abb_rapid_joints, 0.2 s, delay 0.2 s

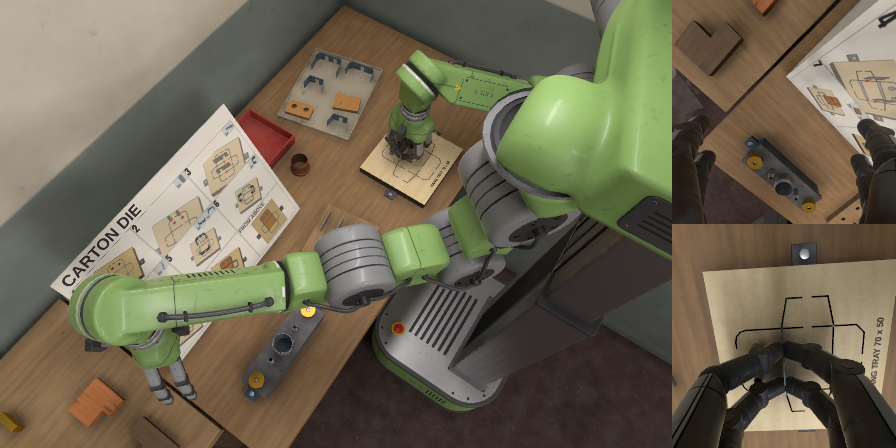R joints -33 -53 84 75 126 135 -17, 325 -54 40, 1 -6 -100, -100 3 -1, 0, tips 18 -6 145, 18 5 146, -18 6 145, -18 -5 145. L joints 50 11 79 21 123 143 -152, 401 581 164, 0 0 -100, 71 -71 0, 126, tips 18 74 147, 18 -74 147, -18 -74 147, -18 74 147. Torso joints 786. Base. Camera 95 561 979, 25 -35 -90, -82 -57 0
T_ROB_R: MoveAbsJ [-32.8,-52.9,83.7,74.7,126.2,135.5,-16.8], vmax, fine, tool0;
T_ROB_R: g_MoveTo 0.0;
T_ROB_R: Set_thumb [18.3,-5.7,145.4];
T_ROB_R: Set_index [18.4,4.8,145.8];
T_ROB_R: Set_middle [-18.4,5.8,145.3];
T_ROB_R: Set_ring [-18.4,-4.7,145.3];
T_ROB_L: MoveAbsJ [50.0,10.9,79.0,20.7,123.3,143.5,-151.6], vmax, fine, tool0;
T_ROB_L: g_MoveTo 126.1;
T_ROB_L: Set_thumb [18.4,74.0,146.6];
T_ROB_L: Set_index [18.4,-74.1,146.5];
T_ROB_L: Set_middle [-18.4,-74.1,146.5];
T_ROB_L: Set_ring [-18.4,74.1,146.5];
Set_torso [786.4];
Set_base [0.0,0.0,0.0];

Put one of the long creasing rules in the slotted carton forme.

T_ROB_R: MoveAbsJ [-31.3,-52.8,81.0,77.2,129.9,132.8,-15.9], vmax, fine, tool0;
T_ROB_R: Set_thumb [18.4,16.2,132.1];
T_ROB_R: Set_index [18.4,-28.5,122.5];
T_ROB_R: Set_middle [-18.4,-26.2,124.1];
T_ROB_R: Set_ring [-18.4,27.6,123.1];
T_ROB_L: MoveAbsJ [50.0,11.0,78.9,20.6,123.3,143.5,-151.6], vmax, fine, tool0;
Set_base [0.1,0.0,0.0];
